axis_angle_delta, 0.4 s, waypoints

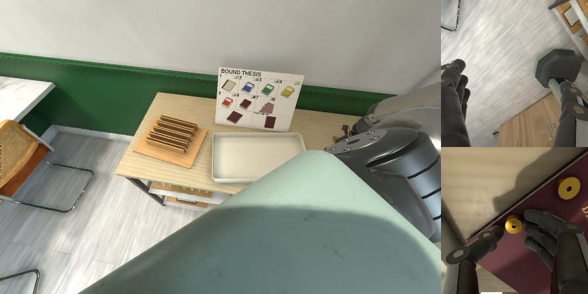R 158 -717 830, 0 0 -100, -62 -79 0, 29, tips 0 -24 144, 23 22 146, 0 22 147, -23 22 146. L 389 578 1132, 0 0 -100, 0 -100 0, 126, tips 0 76 145, 23 -74 147, 0 -74 147, -23 -74 147. Base. Head -32 58. Camera 112 -38 1552, 45 -27 -85, -52 -85 0

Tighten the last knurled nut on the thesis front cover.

right position: 0.0 0.1 0.0; rotation: -0.17 -0.31 -0.94 1.2; gripper: 2.0; thumb: 0.0 0.6 0.0; index: 0.0 -0.4 0.0; middle: 0.0 -0.5 0.0; ring: 0.0 -0.4 0.0
left position: 0.0 0.0 0.0
base: 0.0 0.0 0.0
head: 0.1 0.0
